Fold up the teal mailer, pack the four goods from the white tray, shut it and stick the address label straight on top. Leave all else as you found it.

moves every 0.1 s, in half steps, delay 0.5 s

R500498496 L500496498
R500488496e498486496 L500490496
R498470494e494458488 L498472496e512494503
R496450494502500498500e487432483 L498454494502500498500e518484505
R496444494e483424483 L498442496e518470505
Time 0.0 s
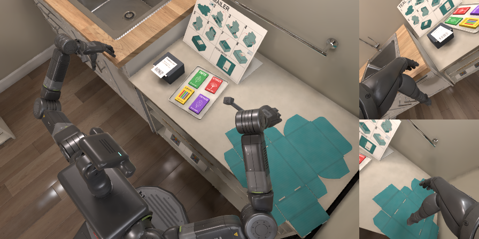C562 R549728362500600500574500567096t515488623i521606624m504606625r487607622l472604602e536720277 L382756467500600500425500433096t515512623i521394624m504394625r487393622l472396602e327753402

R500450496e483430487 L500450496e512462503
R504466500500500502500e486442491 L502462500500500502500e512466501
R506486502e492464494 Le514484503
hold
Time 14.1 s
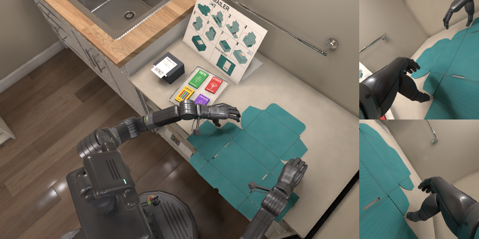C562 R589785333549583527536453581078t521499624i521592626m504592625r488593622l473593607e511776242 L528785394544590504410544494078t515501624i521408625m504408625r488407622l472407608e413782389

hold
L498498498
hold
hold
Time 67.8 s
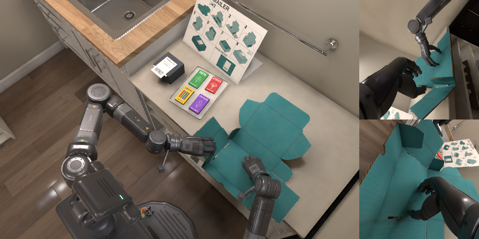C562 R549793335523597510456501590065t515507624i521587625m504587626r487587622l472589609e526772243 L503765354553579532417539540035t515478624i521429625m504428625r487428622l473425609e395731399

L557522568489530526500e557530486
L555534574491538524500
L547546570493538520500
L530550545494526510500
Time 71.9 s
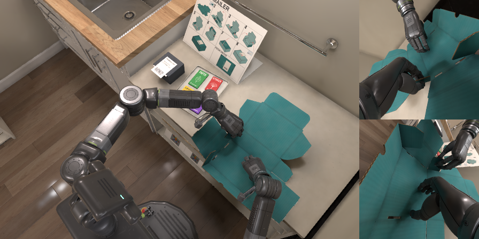C562 R549793335522597510456500590065t515507624i521587625m504587626r487587622l472589609e526772243 L530782377515598510427504568005t515467624i521448626m504446625r488446622l472446609e431725391

Lm501504498l501501500
Li500509496
L502500502
Le504492500
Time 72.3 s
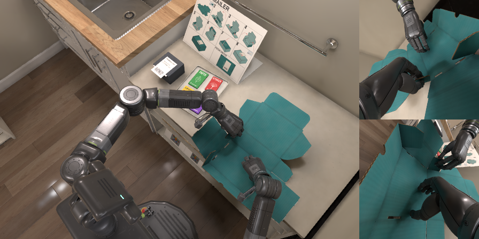C562 R549793335522597510456500590065t515507624i521587625m504587626r487587622l472589609e526772243 L530782377515598510427504568000t515462623i521449625m504447625r487445622l472449609e431725391

hold
Ri501505500
L500500500500502500500
hold
hold
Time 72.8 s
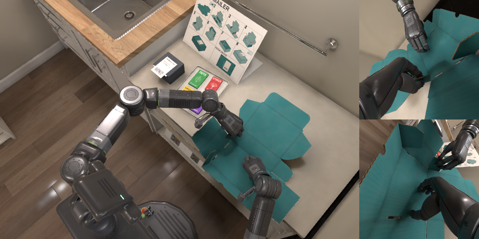C562 R549793335522597510456501590065t515507624i521587625m504587626r487587622l472589609e526772243 L530782377515598510427504568000t516462624i522450625m505447624r488446622l473450609e431725391

Ri502505500
hold
L500500500
hold
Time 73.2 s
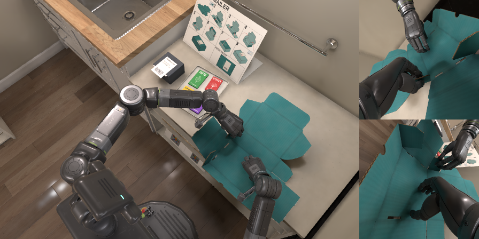C562 R549793335522597510456501590065t515507624i521587625m504587626r487587622l472589609e526772243 L530782377515598510427504569000t516462624i522450625m505447624r488446622l473450609e431724391

hold
R498520498
R498504498t500495500i502510500m500505499r500505500l500504498
R498488498i502511500
R496472500i502511500m500504500
R498456502498502498500
R502448500498510508500i499496500 L490498504
R510446500499522518500i498493500 L485498513
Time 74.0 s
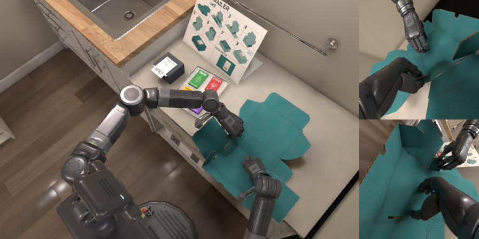C562 R549793335523597510456501590065t515507624i521587625m504587626r487587622l472589609e526772243 L530782377515598510428504569000t516462624i522450625m505447624r488446622l473450609e431724391

R518448501499530524500 L475500525
R526452499499532526500 L467500533
R532458495499532526500 L458500540
R538464492499530526500 L456498544
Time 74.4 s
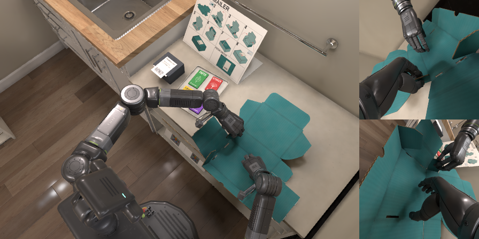C562 R549789336523597508457503590078t515502624i523599625m504592625r487592622l473590609e528771245 L531782377515598510428504569000t516462624i522450625m505447624r488446622l473450609e431724391

R544472492499530526500 L454498546500502502500
R548480490499530526500 L454498548e466498511
R552488492499532526500 L456498544
R552494494499532526500 L460498540
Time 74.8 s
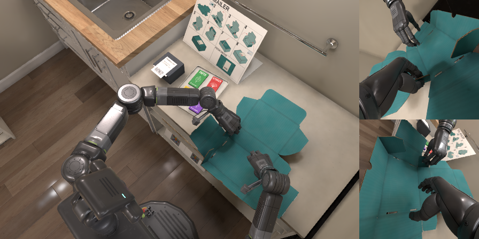C562 R551779335510599504472499596075t515502624i521592625m504592625r487592622l473590609e530767248 L527782381515598510428504569000t516462624i522449625m505447624r488446621l473450609e427725393

R550504500499530526500 L469498527
R548510504499530524500 L479500519
R545520512499530524500 L488500508500502500500
R541522516499530522500 Li498510496m500502499
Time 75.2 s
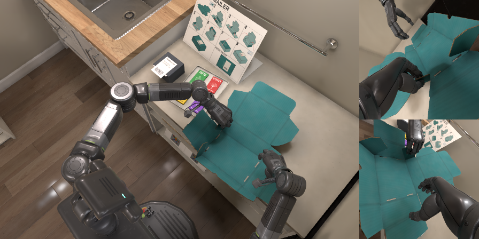C562 R560773334491600504495496600075t515502624i521592625m504592625r487592622l473590609e533762250 L518782391515598510428504569000t516462624i522449625m505448624r488447621l473450609e418725396

R524516511499520516500
L498498500
hold
hold
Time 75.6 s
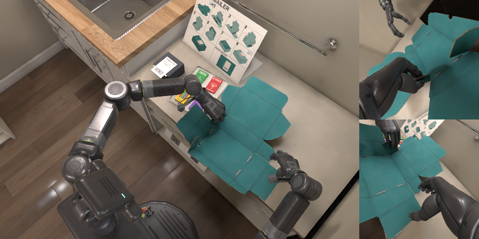C562 R568774334477597506513497599075t515502624i521592625m504592625r487592622l473590609e534760252 L513782396515598510428504570000t516462624i522449625m505448624r488447621l473450609e415726397

hold
hold
R498500500
L498498496
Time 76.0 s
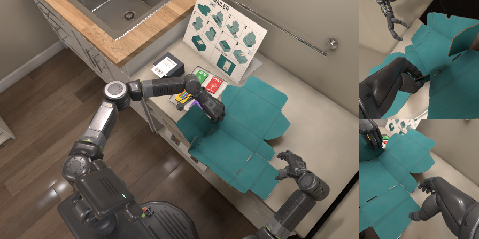C562 R574777336467594509527500596075t515502624i521592625m504592625r487592622l473590609e534758256 L512782397515598510429504570000t516462624i520449625m505447624r488447621l473450609e415726397

hold
hold
hold
R509496520515506481500
R522496539529514465500
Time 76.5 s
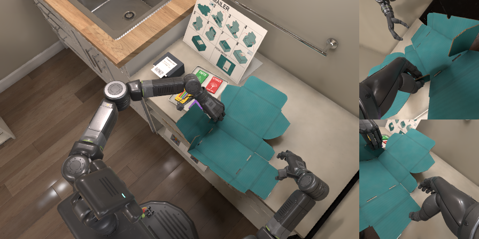C562 R574777336467594509527500596075t515502624i521592625m504592625r487592622l473590609e534758256 L512782397515598510429504570000t516462624i520449625m505447624r488447621l473450609e415726397

R528502553538518452500
R528512551540518450500
R522532541542518450500 Lt502486495r499500500
R513550527538516452500
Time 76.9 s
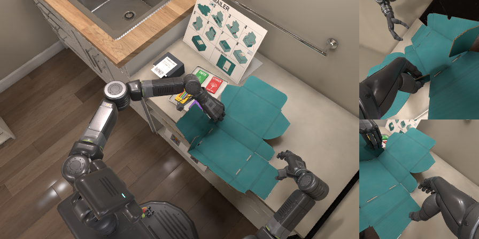C562 R574777337467594509527500596075t515502624i521592625m504592625r487592622l473590609e534758256 L512782397515598510429504570000t516462624i520449625m505447624r488447621l473450609e414726397

R505554512527512469500
R500546502
R494528492504502496500
R487512485
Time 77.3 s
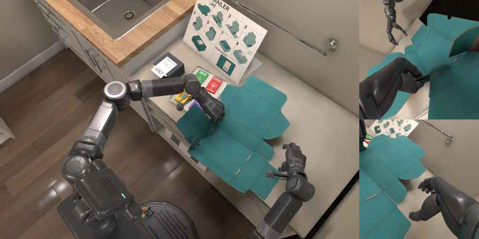C562 R580779347499594534533468589075t515502624i521592625m504592625r487592622l473590609e529766253 L512782397515598510429504570000t516462624i520449625m505447624r488447621l473450609e414726397

R481504479500502500500e481518487
R481502477500506502500t501497500e477520487
R479502477500510502500t501496500
R479502475498510500500t501495500
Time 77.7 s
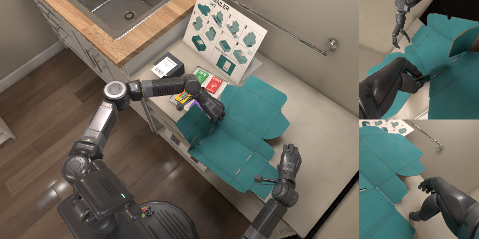C562 R582788350518587547531450581075t515502624i521592625m504592625r487592622l473590609e520777249 L512782397515598510429504570000t516462624i520449625m505447624r487447621l473450609e414726397

R479502475498510500500t501494500
R481500477498510500500
R489490486t500493500
R500480496
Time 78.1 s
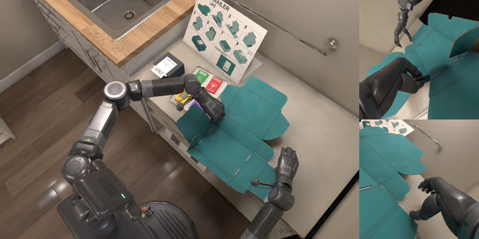C562 R579788346520586547534449579072t515505624i521592625m504592625r487592622l473590609e516781246 L512782397515598510429504570000t516462624i520449625m505447624r487447621l473450609e415726397

R506468504
R508466506t500501500
R504476504t500503500
Rt500503500
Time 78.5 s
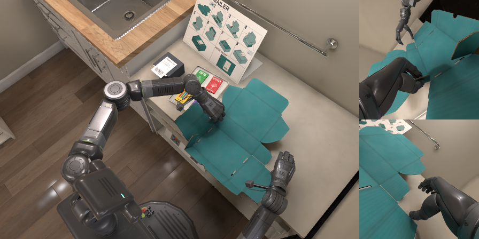C562 R576788342522587545538450578074t515504625i521592625m504592625r487592622l473590609e513784244 L512782397515598510429504570000t515462624i520449625m505447624r487446622l473450609e415726397

Li500510495r501502499
R498496498
hold
Lt501493498i499505498m500501500r500501500
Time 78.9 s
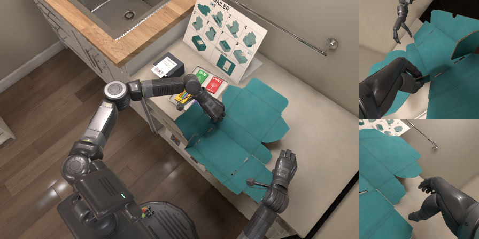C562 R577783343522587544538450578078t515499625i521592625m504592625r487592622l473590609e514783245 L512782397515598510429504570000t515462624i520449625m505447624r487446622l473450609e415726397

Lt499500500i499500500m500500501r499500500
Lt500501500i499499500m500499500r500499500l500499500
Lt500501500i500498500m500498500r500498500l500498500
Lt500502499i500498500m500497499r500497500l500497500
Lt500502500i500497500m500497500r500497500l500496500
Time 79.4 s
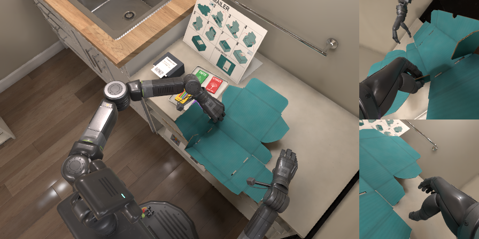C562 R577783343522587544538450578076t515502625i521592625m504592625r487592622l473590609e515782245 L512782397515598510429504570000t516462624i522450624m505447624r488446621l473450609e415726397

Lt500508500i500488500m500491500r500491500l500488500
Lt500514501i500483501m500486501r500485500l499481500
Lt500518501i500480501m500482501r500482500l500479500
Lt500518500i500481500m500482500r501488500l499483501
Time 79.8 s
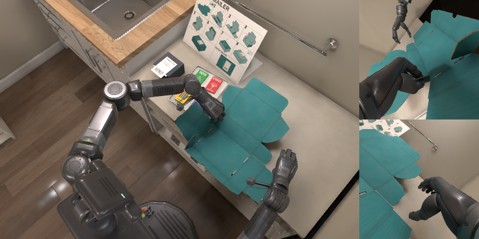C562 R577783343522587544538450578076t515502625i521592625m504592625r487592622l473590609e515782245 L512782397515598510429504570003t515464624i521447625m505445625r487444622l473449609e415726397

Lt500516500i500484500m500483500r500484500l500481500
Lt500509500l501487499
Li500495500r500492500
hold
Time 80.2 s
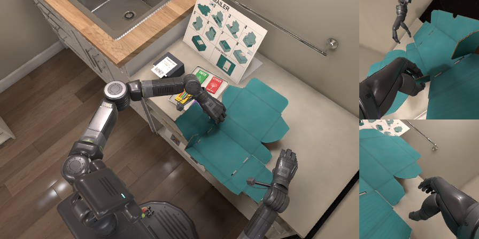C562 R577783343522587544538450578076t515502625i521592625m504592625r487592622l473590609e515782245 L512782397515598510429504570027t515475624i521433625m505433625r487432622l472433610e415726397

Ll499497499
hold
Ll499497499
hold
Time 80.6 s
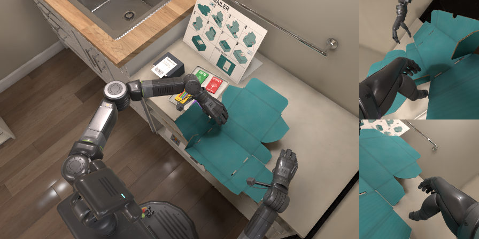C562 R577783343522587544538450578076t515502625i521592625m504592625r487592622l473590609e515782245 L512782397515598510429504570064t515493625i521414626m505414625r487414622l473412610e415726397

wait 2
L494496492
L485494483
L475490475
L471490471
L473484467500496500500
L476476461502492500500e472474507
L486478455504488502500
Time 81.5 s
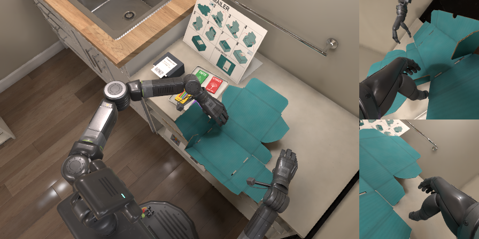C562 R577783343522587544538450578076t515502625i521592625m504592625r487592622l473590609e515782245 L512782396515598510429504570065t515493625i521413626m505413625r488413622l473413610e414726397

L500496448504486502500
L512520445506484502500
L520532449508482502500
L522538455510480502500
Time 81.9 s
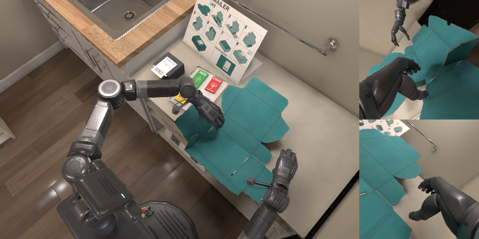C562 R577783343522587544538450578076t515502625i521592625m504592625r487592622l473590609e515782245 L506780391515598510428504569065t515493625i521413626m505413625r488413622l473413610e407723399

L524540459512478501500
R500498496492494510500 L521538467510480500500e538492492
R502498492477486529500 L511530482e524498495
R503498486464478546500 L502524494
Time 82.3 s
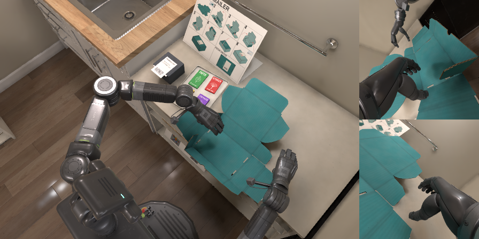C562 R577783343522587544538450578076t515502625i521592625m504592625r487592622l473590609e515782245 L506780383513598514422501563065t515493625i521413626m505413625r488413622l473413610e407720399

R501496486456474552500 L498524500
R499498484456472554500 L498522500
R499498486456472554500 L498522498
R497498488466478543500 L498520498
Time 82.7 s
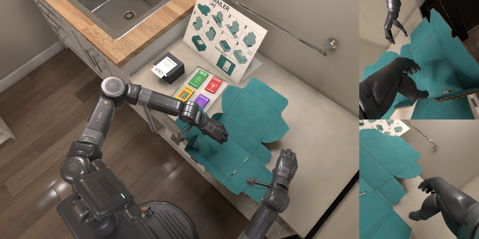C562 R577783343518589542539454580076t515502625i521592625m504592625r487592622l473590609e518780246 L511788375509597523414496551065t515493625i521413625m505413625r488413622l473413610e415718398

R498496494481488523500
L494518502
R500500498498500500500 Li502496500
hold
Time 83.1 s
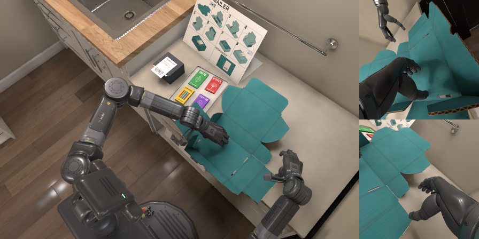C562 R576784340485597520535486593076t515502625i521592625m504592625r487592622l473590609e529767253 L511792375509597523414496550064t515493625i521414625m505413625r488413622l473413610e415720397

R500498500 Li502495501
R498502504 Li503495501
R483528523498500490500
R466554539495498484500 Li503494501
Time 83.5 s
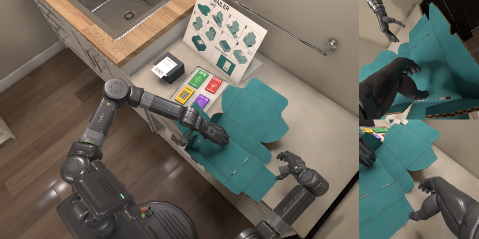C562 R575784338465594503526507596076t515502625i521592625m504592625r487592622l473590609e534756261 L511793374512597522414499550063t515493625i520416625m505413625r488413622l473413610e415721398

R449546522497498484500
R448514490500500494500 Li502493500
R447478468502502508500 Li502493500
R447458470505502518500 Li502493500
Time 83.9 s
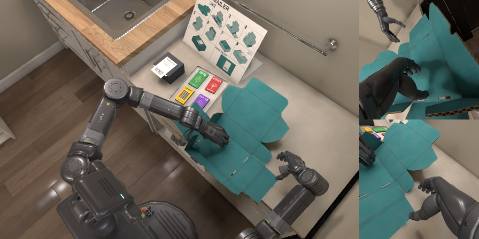C562 R575784338466594502526507596076t515502625i521592625m504592625r487592622l473590609e534756261 L511793375512597522414499550064t515493625i520415625m505413625r488413622l473413610e415721398

R443450486
R438452503502500508500 Li502492500
R435460521500502504500i501499501
R437472531498506500500 Li502491500
